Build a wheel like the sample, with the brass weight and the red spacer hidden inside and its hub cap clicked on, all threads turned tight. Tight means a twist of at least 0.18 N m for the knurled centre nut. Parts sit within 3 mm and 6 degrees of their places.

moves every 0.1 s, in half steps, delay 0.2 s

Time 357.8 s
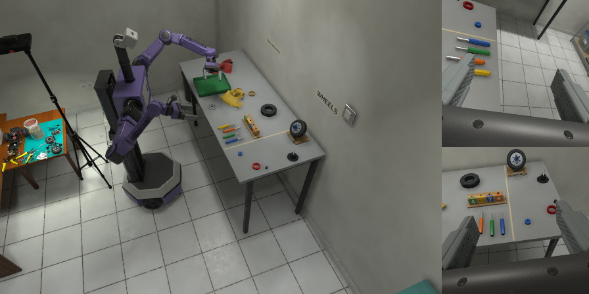C548 R461781568589539524530488405094e355807517 L484807681507536407404478484094e402764752

hold
B503500503
B512500509
B525500519
B539501529
R513504505 L511506504 B550502538
L509506506 B558502544
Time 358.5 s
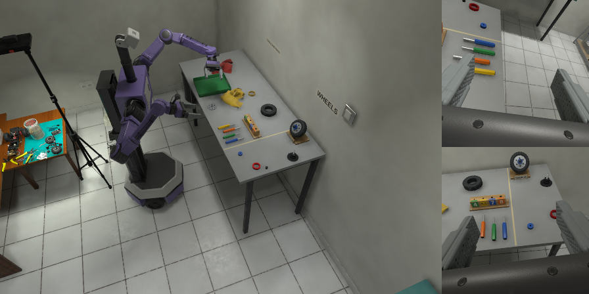C548 R468780572588538526533488406094e362807517 L488806686510536407404479481094e404764754

B564503547
R499500502 B568503551
R499500502 B569503553
B568503550
L499500502 B564503547
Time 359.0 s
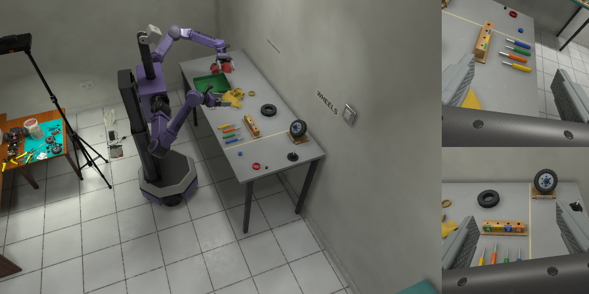C548 R511780600583539541548488413094e411807527 L512807715525536410409478466094e416764767

B557503542
B547502535
B536501527
B524501517
R493498492 L497496494 B512501508
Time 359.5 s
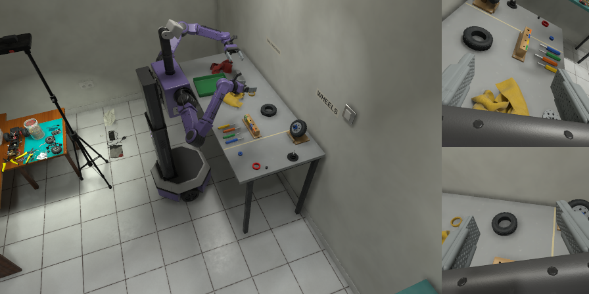C548 R546781631575539553561488422094e460807544 L529807745539535415415478452094e426764782

hold
hold
hold
hold
R502500504
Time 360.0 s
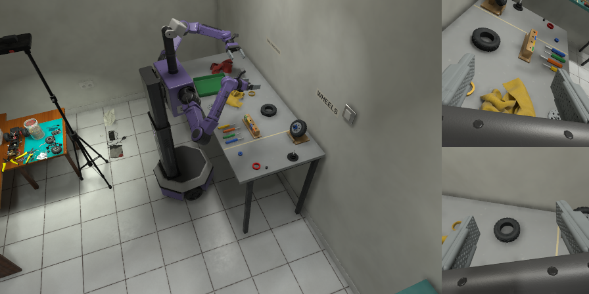C548 R549781635575539554562488423094e469807549 L531807748540536416416478451094e429764785

hold
hold
hold
hold
L500500500
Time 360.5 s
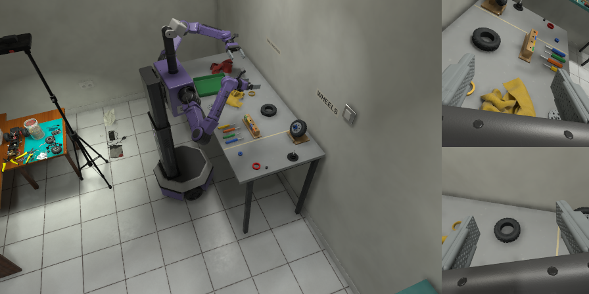C548 R550780635574539554562488423094e469807549 L531807749540536416416478450094e429764785

hold
L500500500 B500500500 E499501
E484516
E457543
E429572
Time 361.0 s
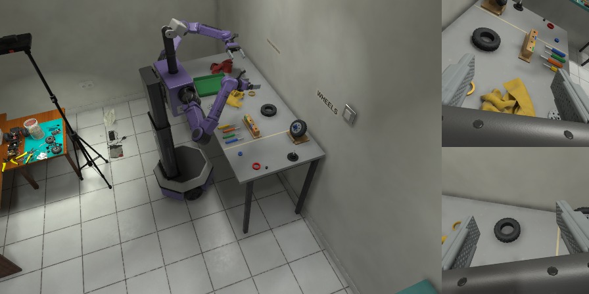C548 R550780635574539554562488423094e470807549 L531807749540536416416478450094e428764785

E415586
E423578
hold
hold
hold
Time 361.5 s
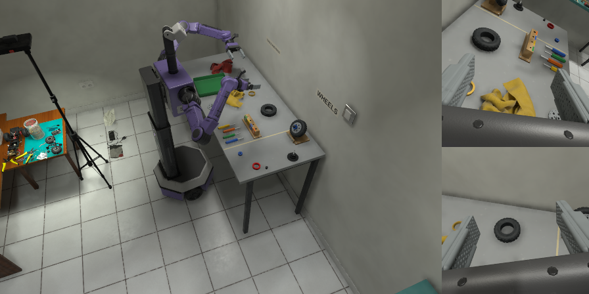C548 R550781635574539554562488423094e470807549 L531807749540536416416478450094e429764785

hold
hold
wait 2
R501516518498500502484
R502534541497500506500
R504558567494500511500
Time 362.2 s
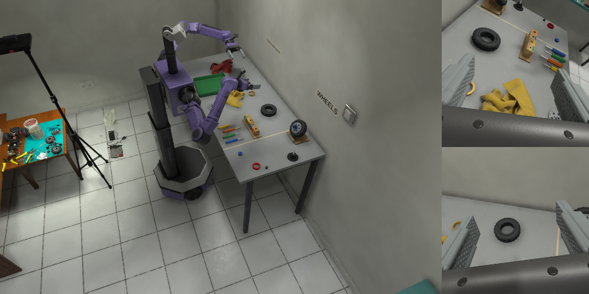C548 R550781635574539554562488423094e470807549 L531807749540536416416478450094e429764785

R506572584494500513500
R508582596492500515500
R507586602492500515500
R507588604492500515500
R507590602491500517500
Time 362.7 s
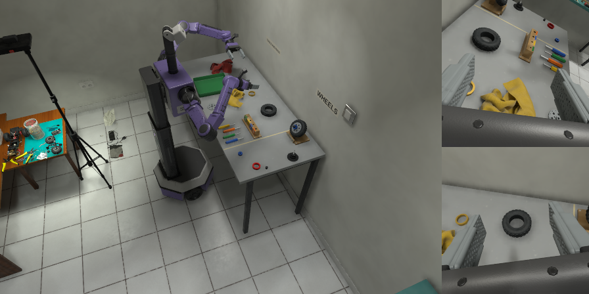C548 R551794651571548552563490423078e478802551 L531807749541536416416478450094e429764785

R507590602491500517500
R507588602491500517500
R505588604492502515500
R505588604492502515500e587488596
R505588604492500515500
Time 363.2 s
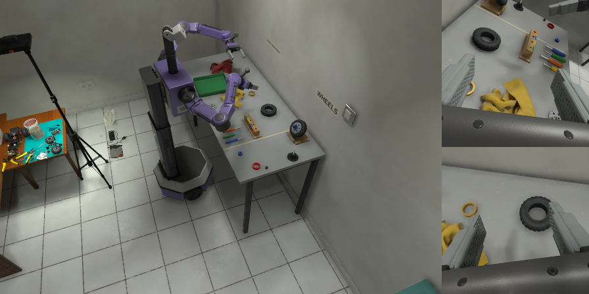C548 R553814674564560549564493424078e499794564 L531807749541536416416478450094e429764785

R507588602492500515500
R507588602492500515500
R507588602491500517500
R507586602491500517500
R507586602491500517500
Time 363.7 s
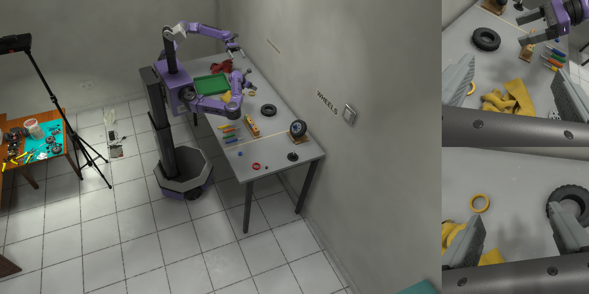C548 R554833696557570544564495424078e516793586 L531807749541536416416478450094e429764785

R507586602492500515500
R507586600492500515500
R506578594494500513500
R506568582494500513500
R505552563497500510500
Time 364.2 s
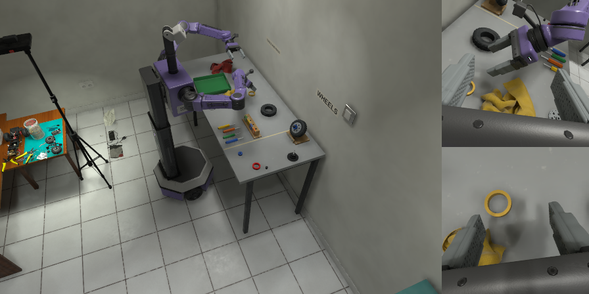C548 R555851717549578539565498424078e524797612 L531807749541536416416478450094e429764785

R503538545497500508500
R502520525
hold
hold
hold
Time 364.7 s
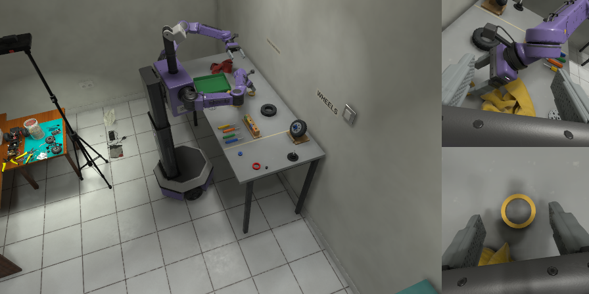C548 R556863730542583536565500424078e523802628 L531807749540536416416478450094e429764785

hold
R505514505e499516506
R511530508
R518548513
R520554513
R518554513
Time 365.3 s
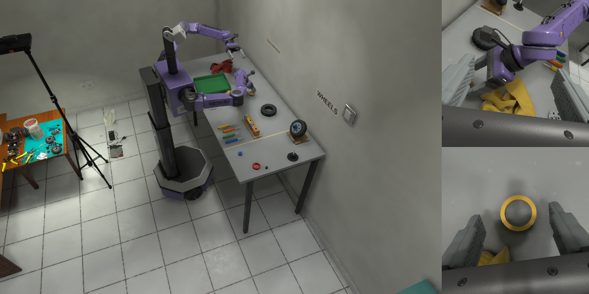C548 R557866731543583536565500424078e523805629 L531807749540536416416478450094e428765785

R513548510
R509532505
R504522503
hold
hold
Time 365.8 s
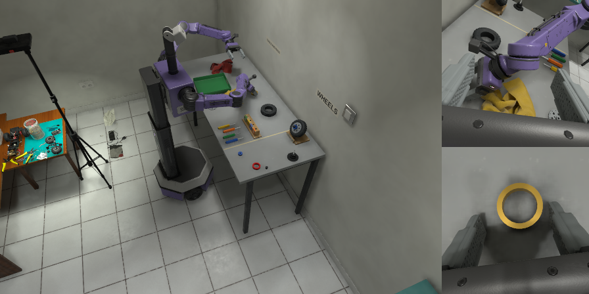C548 R561876734542583536565500424078e522811633 L531807749540536416416478450094e428765785

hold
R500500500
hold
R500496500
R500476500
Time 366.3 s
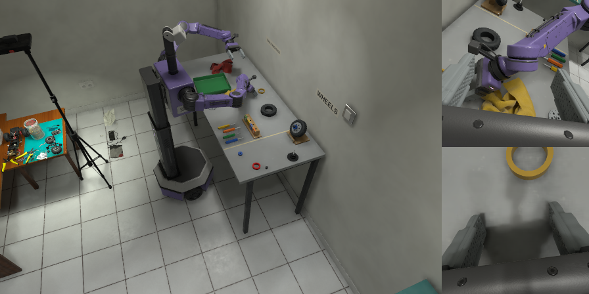C548 R561877734543583536565500424078e522811634 L531807749540536416416478450094e428765785

R495452495
R477430480
R453426461
R435440446
R430460441500502500500
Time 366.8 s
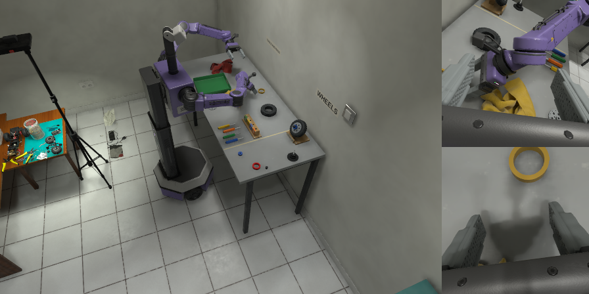C548 R559868732543583536565500424078e523808632 L531807749540535416416478450094e428765785

R441478449
R455488463
R475494478
hold
hold
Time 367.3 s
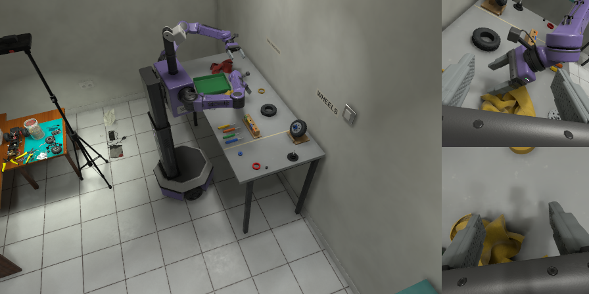C548 R546861722543582537564500423078e524801619 L531807749540536416416478450094e428765785

R500500500
hold
R502500502
R517500509505500495500
R536500519510500489500
R560502531517500480500
R575504541520498475500
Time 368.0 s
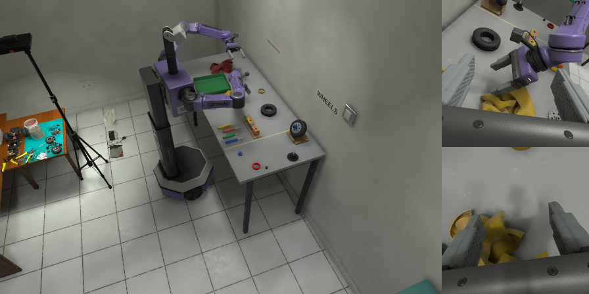C548 R546861721544582537564500423078e524800619 L531807749540536416416478450094e428765785

R586504547524498471500
R588502549525498469500
R584500545524500471500
R573500539522500475500
R558500531517500480500
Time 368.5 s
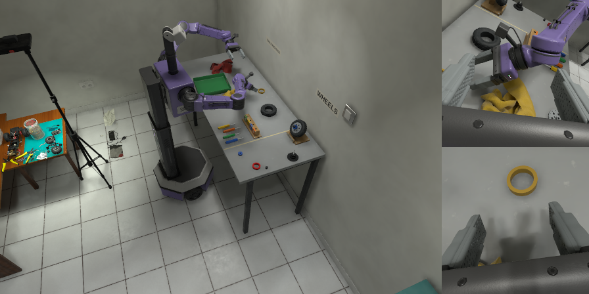C548 R560861729555569547565500424078e524806622 L531807749540536416416478450094e428765785

R541498522512500486500
R522498513507500491500
hold
hold
hold
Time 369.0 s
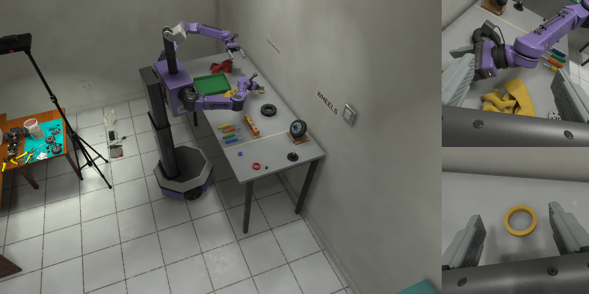C548 R574861736565553555565500424078e523812626 L531807749540536416416478450094e428765785

R509514505
R518530513502500498500
R527548520
R531558523
R527554520
